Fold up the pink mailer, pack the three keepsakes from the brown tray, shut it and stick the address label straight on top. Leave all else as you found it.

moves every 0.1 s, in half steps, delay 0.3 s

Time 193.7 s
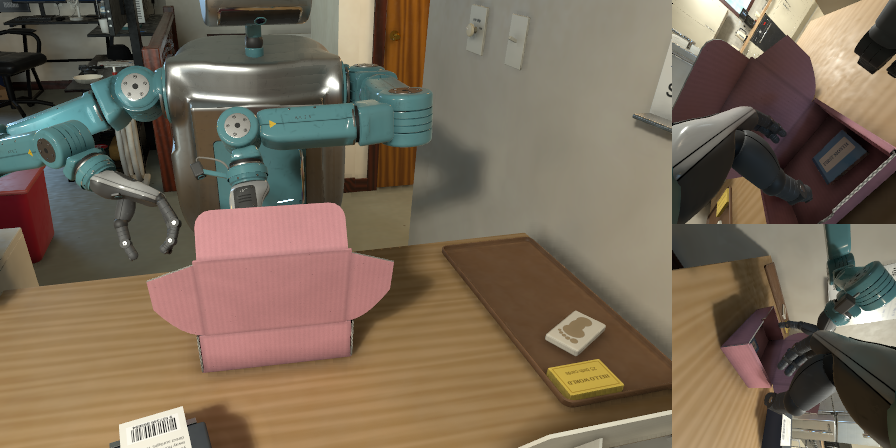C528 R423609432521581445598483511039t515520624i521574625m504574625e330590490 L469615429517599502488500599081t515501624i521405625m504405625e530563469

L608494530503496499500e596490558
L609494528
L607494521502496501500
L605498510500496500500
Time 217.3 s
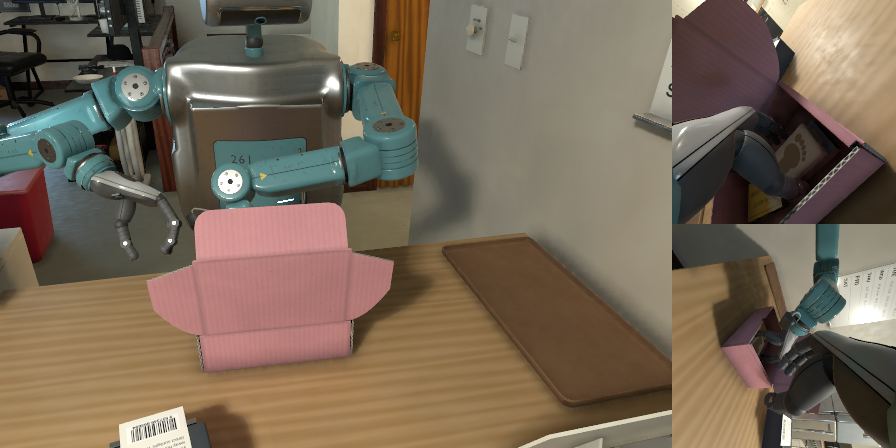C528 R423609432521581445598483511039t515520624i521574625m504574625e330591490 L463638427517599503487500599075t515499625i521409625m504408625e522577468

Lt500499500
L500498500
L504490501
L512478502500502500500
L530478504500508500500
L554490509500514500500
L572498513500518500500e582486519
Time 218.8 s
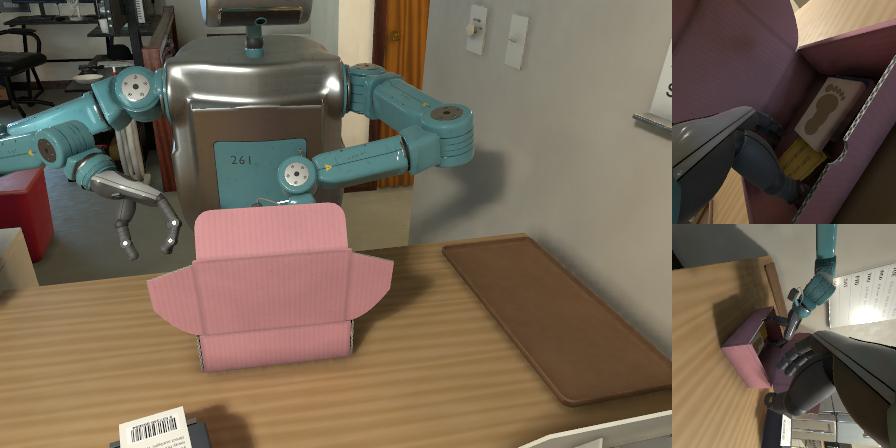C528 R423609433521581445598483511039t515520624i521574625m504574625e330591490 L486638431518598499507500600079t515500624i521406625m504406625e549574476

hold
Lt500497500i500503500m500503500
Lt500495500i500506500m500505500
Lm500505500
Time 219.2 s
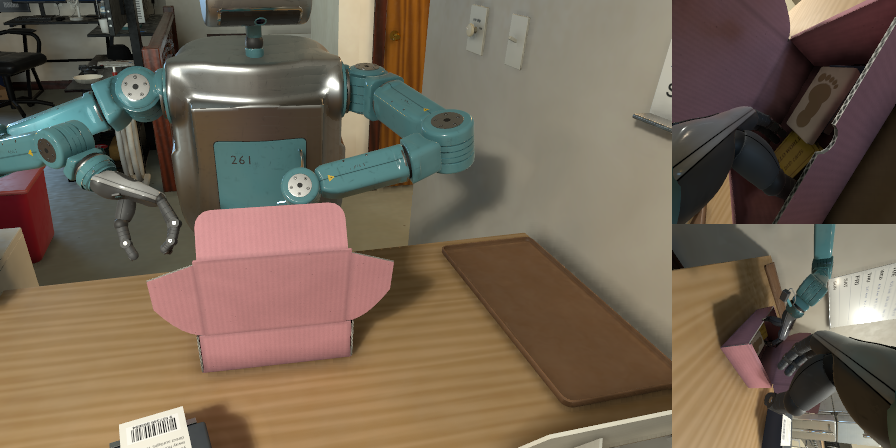C528 R423609432521581445598483511039t515520624i521574625m504574625e330591490 L486642431518598499508500600079t515500624i521406625m504406625e549577476

Lt500495500i500506500m500505500
Lt500495500i500506500m500505500
Li500506500m500505500
Lt500496500i500505500m500505500
Lt500496500i500505500m500505500
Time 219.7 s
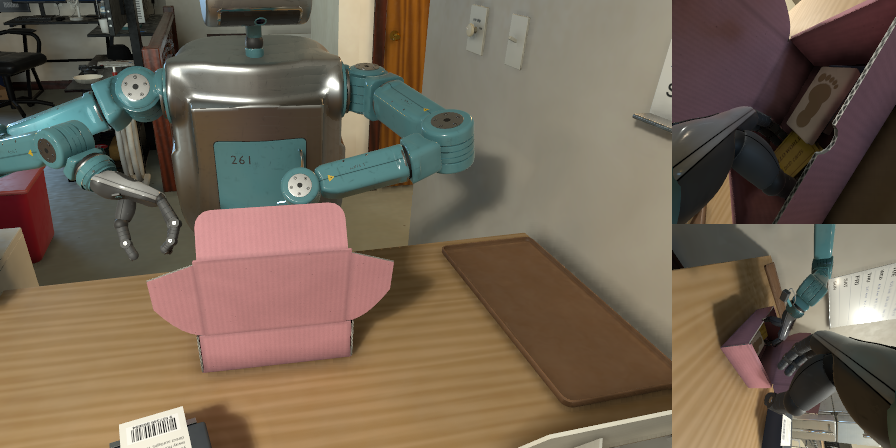C528 R423609432521581445598483511039t515520624i521574625m504574625e330591490 L486642431518598499508500600068t515495624i521412625m504411625e549577476

Lt500496500i500505500m500505500
Lt500496500i500501500m500505500
Lt500499500m500499500
Lt501490500i500506500m500502500
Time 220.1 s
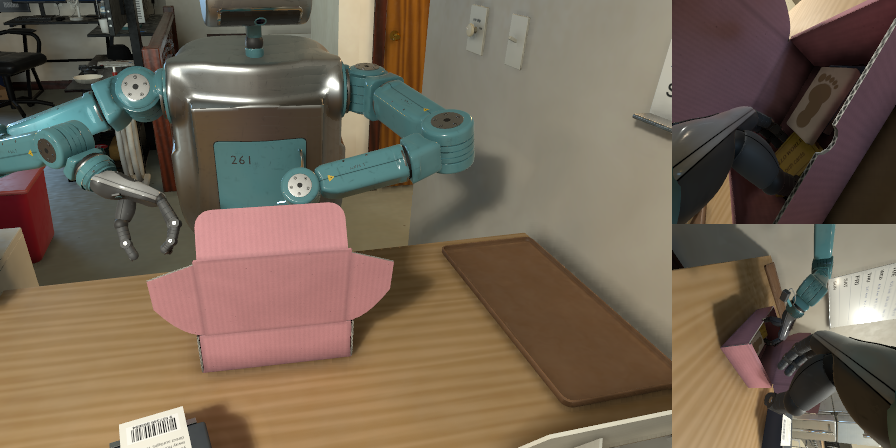C528 R423609432521581445598483511039t515520624i521574625m504574625e330591490 L486642431518598499508500600057t515490624i521419625m504418625e549577476

Lt501480497i500513498m500505499
Lt502473495i499518497m500509498
hold
Lt502473495i499519497m500511498
L500500500500498500500
L498500499500490500500
L496500499500482500500
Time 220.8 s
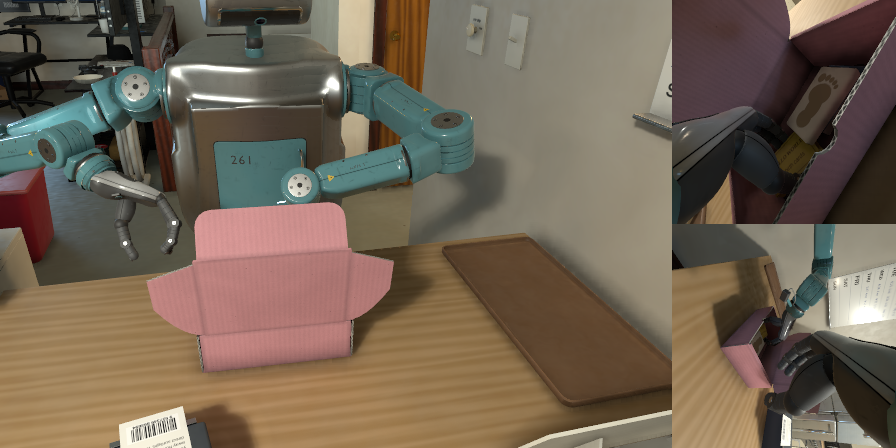C528 R423609432521581445598483511039t515520624i521574625m504574625e330591490 L486642431518598499508500600052t515487624i521420625m504420625e549577476

L496500499500480500500
L496500499500480500500
L498500499500478500500e480498491
L496500499500480500500
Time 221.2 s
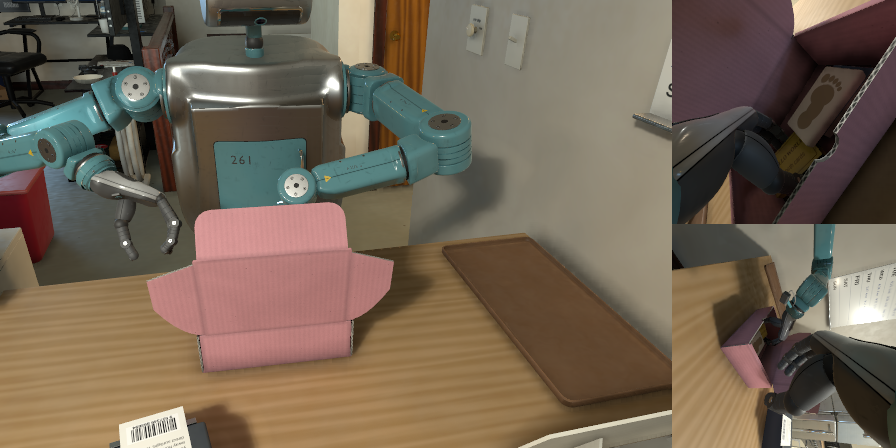C528 R423609432521581445598483511039t515520624i521574625m504574625e330591490 L486642431518598500501500600052t515488624i521421625m504420625e547577475

L498500499500488500500
L500502500
L500502500500498500500
hold
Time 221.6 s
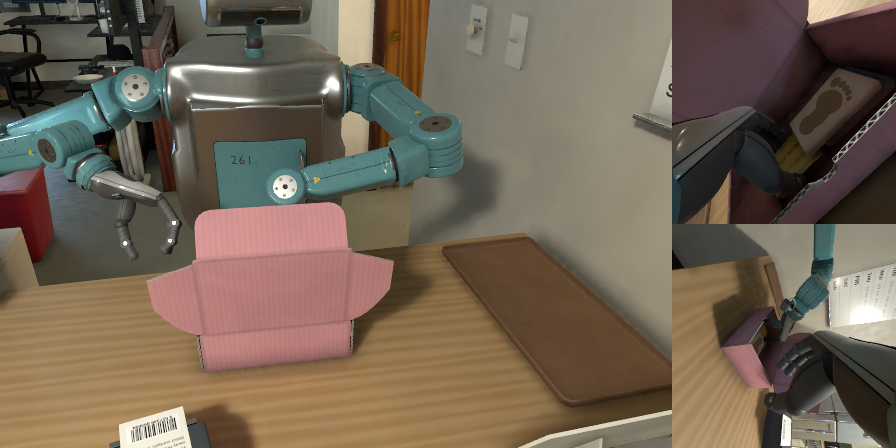C528 R423609432521581445598483511039t515520624i521574625m504574625e330591490 L485642431517598503485500599052t515488624i521421625m504420625e543578473

hold
hold
Lt500486498i500509499m500505499
Lt500501500i500501500m500501500
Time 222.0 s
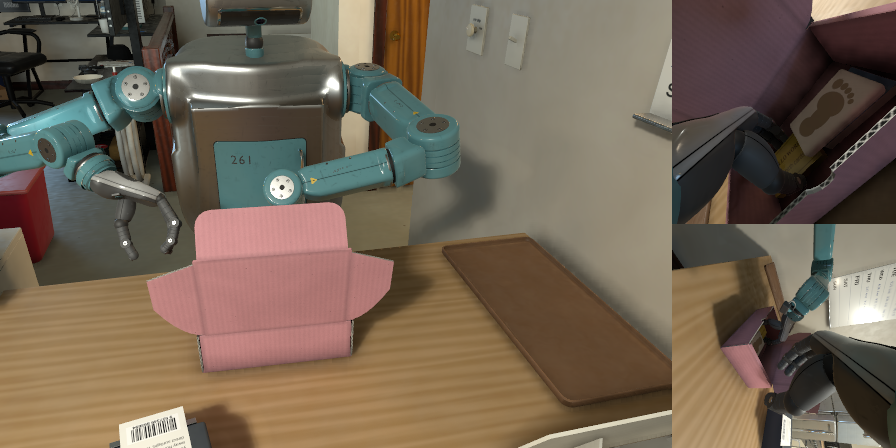C528 R423609432521581445598483511039t515520624i521574625m504574625e330591490 L485642431517598503483500599053t515489624i521421625m504420625e542578473

L502500501i500499500m500499500
Lt500501500i500498500m500498500
L500500500t500501500i500498500m500497500
Lt500502500i500497500m500497500
Lt500506500i500493500m500493500
Lt500505500
Lt500503500
hold
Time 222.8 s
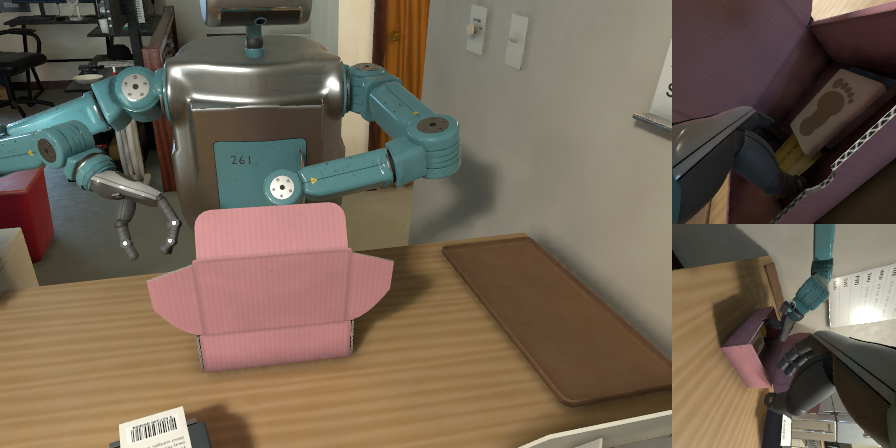C528 R423609432521581445598483511039t515520624i521574625m504574625e330591490 L485642431517598503483500599058t515491624i521418625m504417625e542578473

Lt500499500
hold
L500478500
L500440500
R500494483497490501500 L500414500
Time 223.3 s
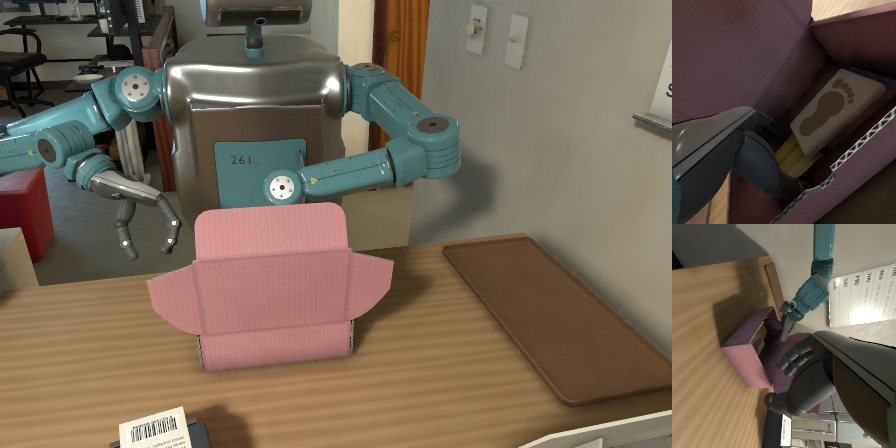C528 R423609432521581445598483511039t515520624i521574625m504574625e330591490 L485642431517598503483500599068t515495624i521412625m504411625e542578473

R502480452491470501500 L500408500e506446500
R506470430489454502500 L504414501500506500500e511446506
R509468422487448502500 L511422506497514497500
R510466423484448503500 L523434513491526495500
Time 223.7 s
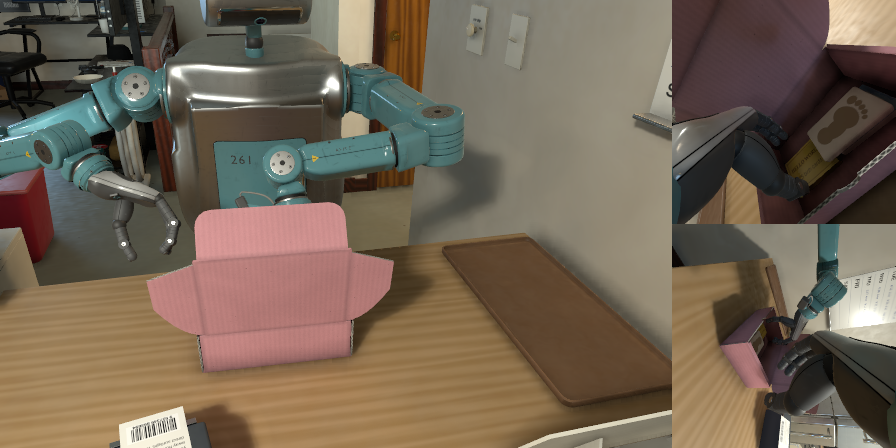C528 R423608430523580445597484517039t515520624i521574625m504574625e331591489 L485629431517599503483500599068t515495624i521412625m504411625e543573473

R509466422484448503500 L533452520487540493500
R509466422486448504500 L541466523486550493500
R509468420486448504500 L544470524486554491500
R509470427486454504500 L543472524486552491500
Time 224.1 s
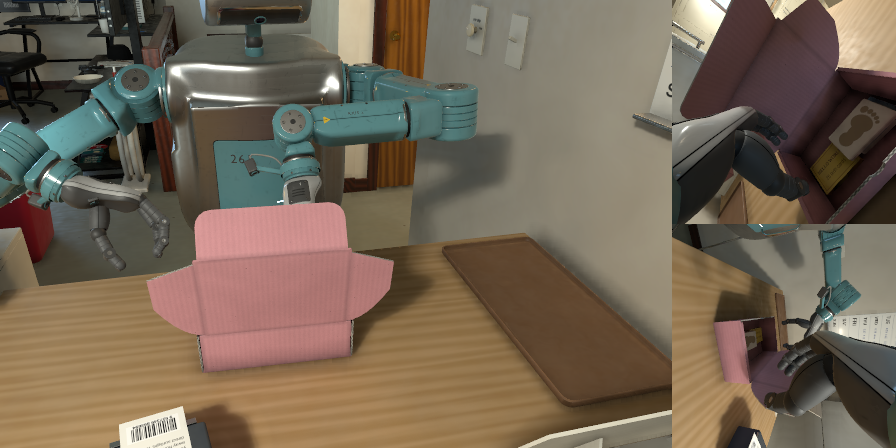C528 R425601414543575450584488554039t515520624i521574625m504574625e344596474 L488613433519598496498505600068t515495624i521412625m504411625e548563476

R507474439488462504500 L536476519487544493500e568492565
R504480446490468505500 L532482518489536494500
R503484456492476504500 L532482518489538494500
R502490477495488502500 L539476520487546493500
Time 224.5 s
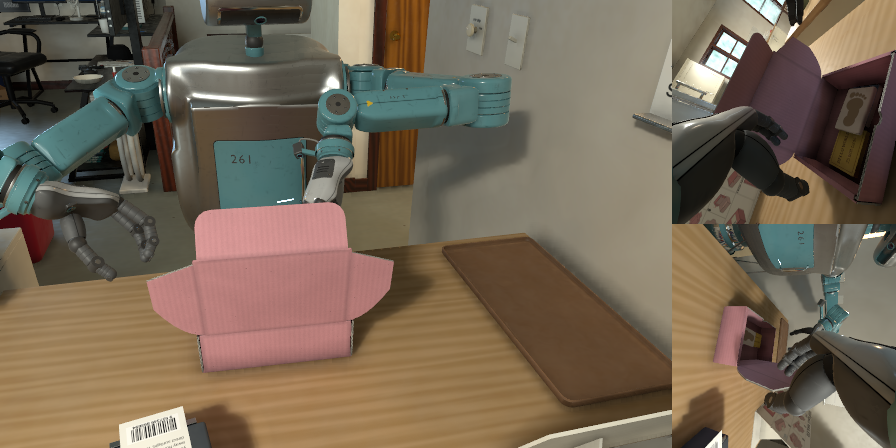C528 R428594399559571462558495581039t515520624i521574625m504574625e364588457 L497607437520595477535514592068t515495624i521412625m504411625e565561488

L545472522486552493500
L546472521484556490500
L543476509484556490500
L538482494486554491500
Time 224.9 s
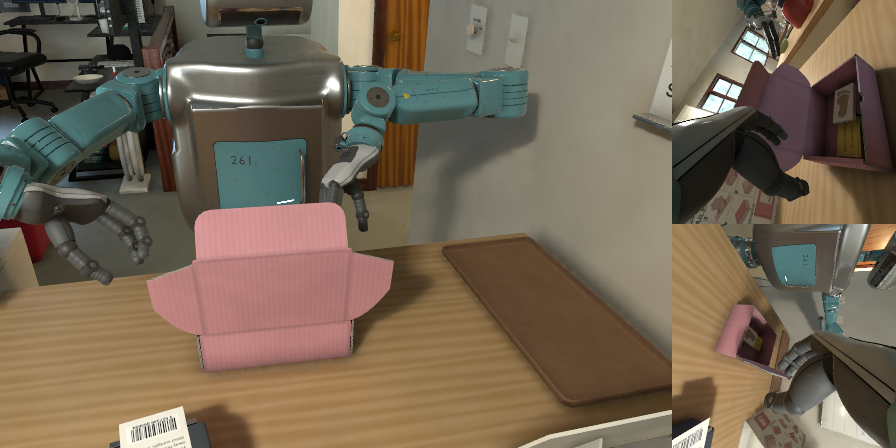C528 R429591392564570469545499589039t515520624i521574625m504574625e379575449 L505602441516592463563520575068t515495624i521412625m504411625e578561503

L535484480486552493500
L530488468486550493500
L527490459484550490500
L524492451484552490500
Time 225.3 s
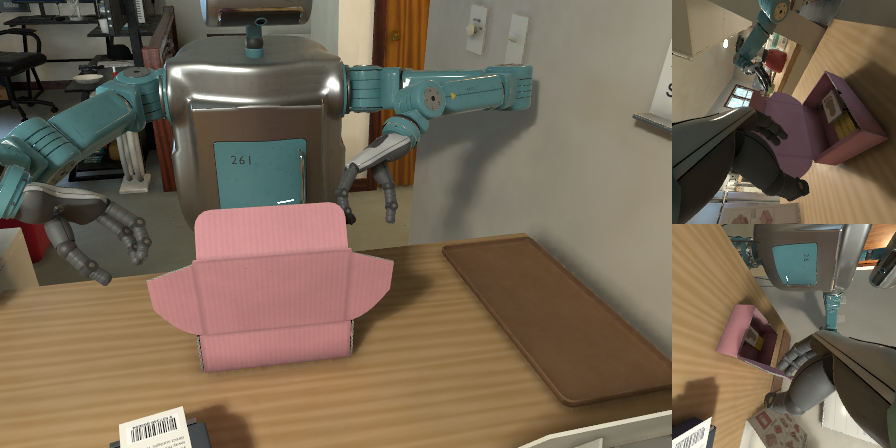C528 R429591392563570468545500589039t515520624i521574625m504574625e378576449 L513597441504586449588521542068t515495624i521412625m504411625e586562521

L526492445484556490500
L525492443484558492500
L525492443482558491500
L525492441482556491500
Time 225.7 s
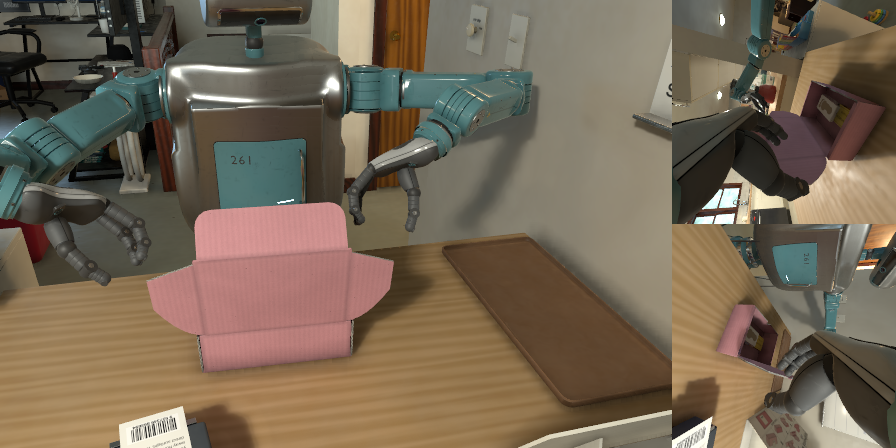C528 R429591392563571468546500589039t515520624i521574625m504574625e378576449 L518594432488580442598518505068t515495624i521412625m504411625e586565520

L527492442483556490500
L524492445484550490500
L520494450484544490500
L517494457486538491500
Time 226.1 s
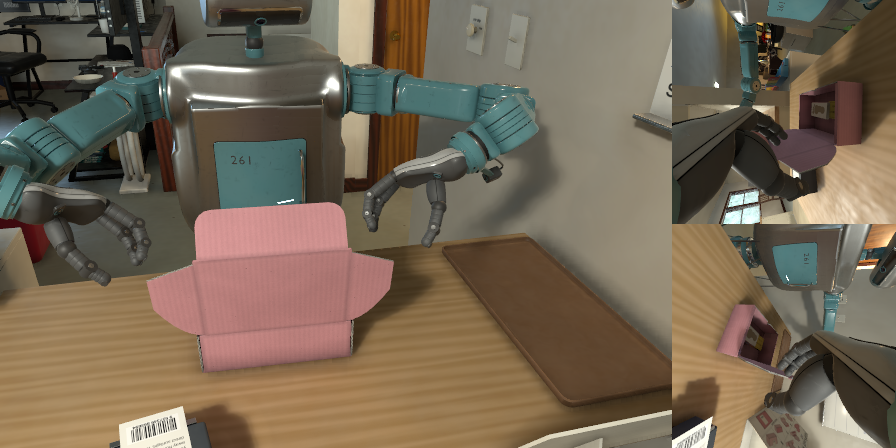C528 R429591392563571468546500589039t515520624i521574625m504574625e378576449 L523592419467574442592511461068t515495624i521412625m504411625e579568505

L511496476494522494500
hold
hold
L503500499
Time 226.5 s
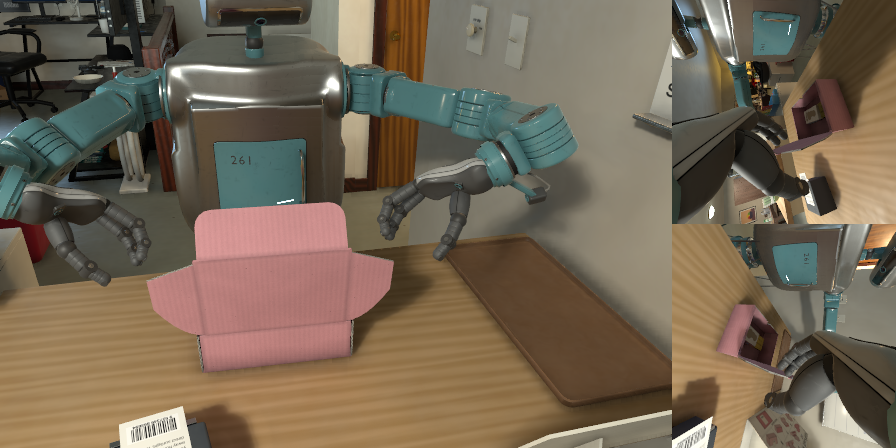C528 R429591392563571468546500589039t515520624i521574625m504574625e378576449 L526591410452570447575501434068t515495624i521412625m504411625e565567487

hold
L501500498498500499500
hold
hold
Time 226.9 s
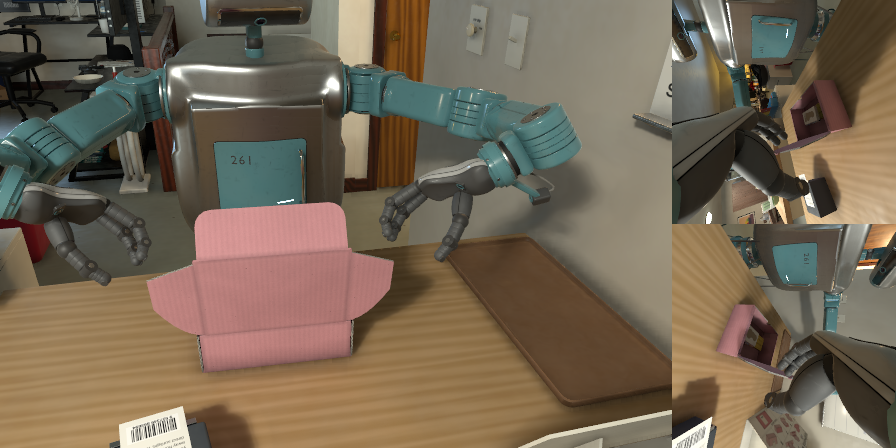C528 R429591392563571468546500589039t515520624i521574625m504574625e378576449 L527591410453571448575501434068t515495624i521412625m504411625e562566485

L500500500
hold
Le495518496
Le492530493
Le490530492
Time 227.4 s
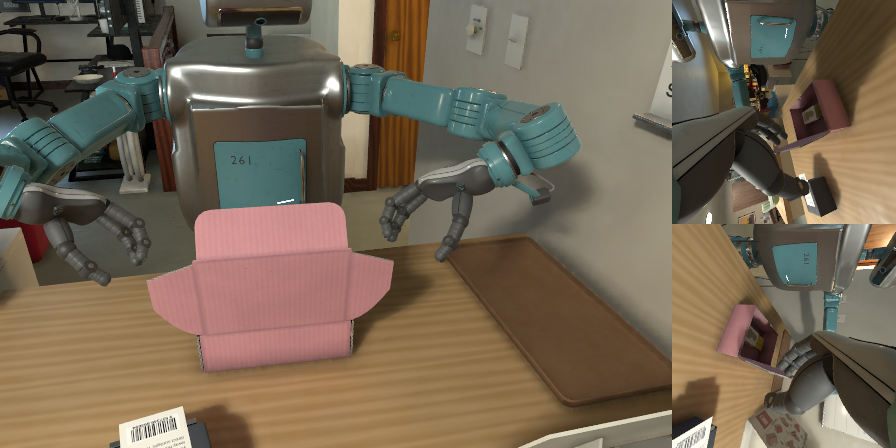C528 R429591392563571468546500589039t515520624i521574625m504574625e378576449 L527591410453571447575500434068t515495624i521412625m504411625e562566485

Le488526492
Le486524491
Le484524490
Le484524490
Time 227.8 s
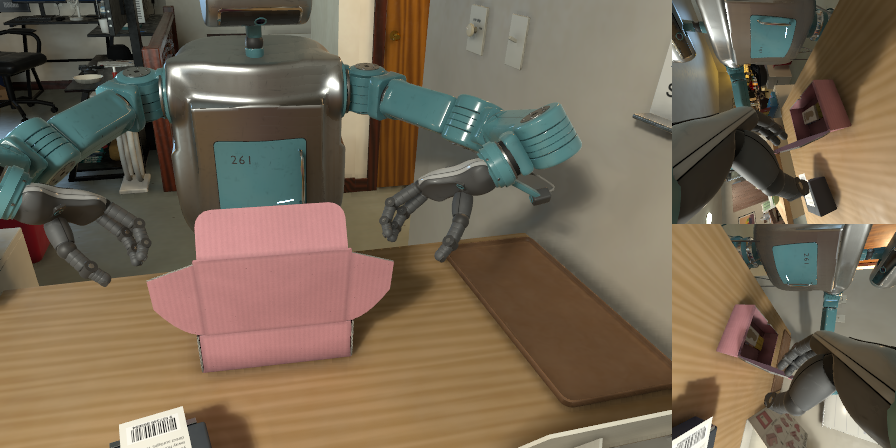C528 R429591392563571468546500589039t515520624i521574625m504574625e378576449 L527591410453571447575500434068t515495624i521412625m504411625e561571484

Le483522490
Le481520489
Le479518488
hold
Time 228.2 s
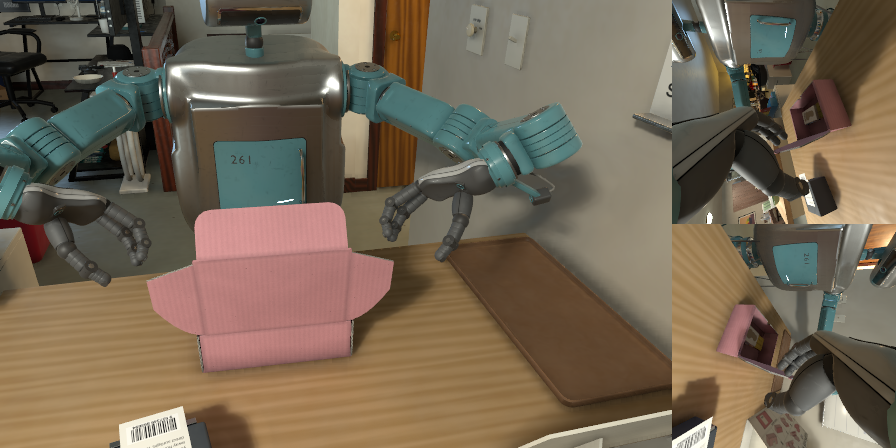C528 R429591392563571468546500589039t515520624i521574625m504574625e378575449 L527591410453571447575500434068t515495624i521412625m504411625e558576482

hold
R500500500
hold
hold
